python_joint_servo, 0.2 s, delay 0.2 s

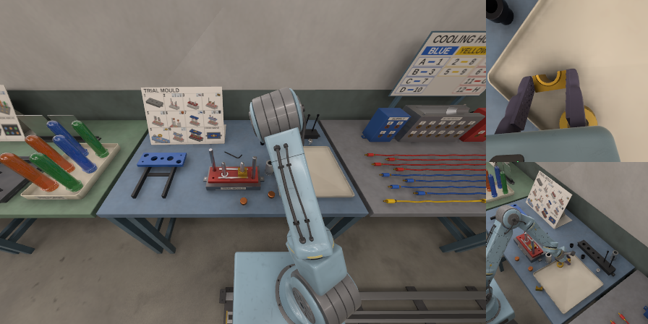R joints -27 41 -31 116 -100 10 -40, 613 -46 30, 50 -41 -76, -63 -78 0, 39. Torso joints 430. Base. Head 0 47. Camera 20 185 617, 68 0 -73, 0 -100 0
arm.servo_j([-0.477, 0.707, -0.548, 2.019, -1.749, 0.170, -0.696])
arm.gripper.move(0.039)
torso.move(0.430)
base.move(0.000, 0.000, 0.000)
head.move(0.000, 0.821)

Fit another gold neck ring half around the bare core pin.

arm.servo_j([-0.465, 0.655, -0.526, 2.013, -1.457, 0.196, -1.018])
arm.gripper.move(0.000)
head.move(-0.002, 0.821)
